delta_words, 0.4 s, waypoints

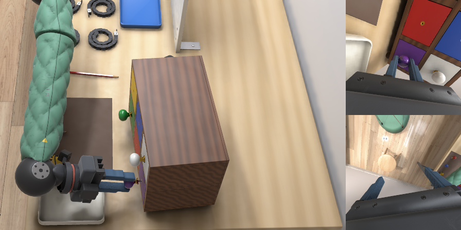R -582 822 759, 0 100 0, 79 0 61, 110. L 13 1149 663, 94 31 16, 28 -94 20, 28. Camera 1222, 8 80 60, 99 -10 0

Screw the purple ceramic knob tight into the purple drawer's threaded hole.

R right 0 tipaway 0 L up 1 near 1 tipaway 51 cw 17 tipleft 9 close 3
